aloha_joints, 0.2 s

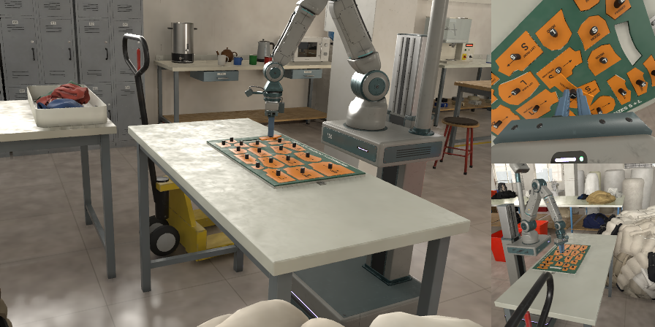R joints 14 22 -4 132 4 26 10, 407 -109 902, -1 0 -100, -51 -86 0, 13. Torso joints 536. Base. Camera 1275 1430 1329, -43 -85 -30, -90 44 4
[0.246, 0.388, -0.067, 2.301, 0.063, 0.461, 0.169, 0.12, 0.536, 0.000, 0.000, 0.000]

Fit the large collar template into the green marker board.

[0.367, 0.442, -0.109, 2.221, 0.089, 0.487, 0.119, 0.00, 0.536, 0.000, 0.000, 0.000]
